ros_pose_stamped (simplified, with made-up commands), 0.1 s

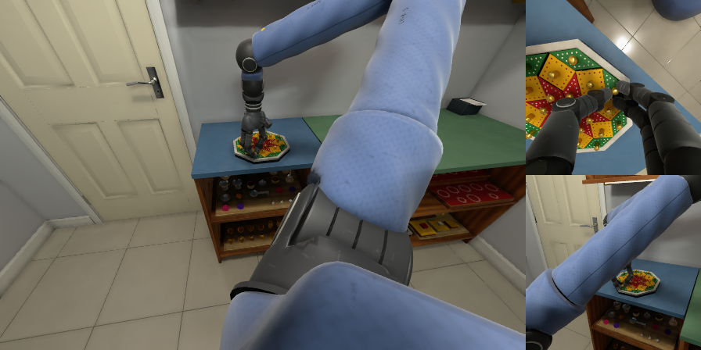R 435 -703 827, 0 0 -100, 33 94 0, 2, tips 0 -13 177, 15 14 179, -15 9 177. Base. Head -64 39. Camera 90 -84 1271, 34 -69 -63, -90 -44 0
pose: {position: {x: 0.4350, y: -0.7028, z: 0.8274}, orientation: {x: 0.168, y: 0.986, z: 0.002, w: 0.002}}
gripper: {position: 0.0024}
thumb: {thumb_x: 0.0000, thumb_y: -0.0134, thumb_z: 0.1768}
index: {index_x: 0.0152, index_y: 0.0139, index_z: 0.1790}
middle: {middle_x: -0.0152, middle_y: 0.0092, middle_z: 0.1774}
base: {forward: 0.0000, left: 0.0000, turn_left: 0.000}
head: {pan: -1.112, tilt: 0.680}

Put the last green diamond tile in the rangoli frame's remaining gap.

pose: {position: {x: 0.4349, y: -0.7025, z: 0.8235}, orientation: {x: 0.168, y: 0.986, z: 0.001, w: 0.003}}
gripper: {position: 0.0000}
thumb: {thumb_x: 0.0000, thumb_y: -0.0097, thumb_z: 0.1754}
index: {index_x: 0.0152, index_y: 0.0098, index_z: 0.1777}
middle: {middle_x: -0.0152, middle_y: 0.0089, middle_z: 0.1771}
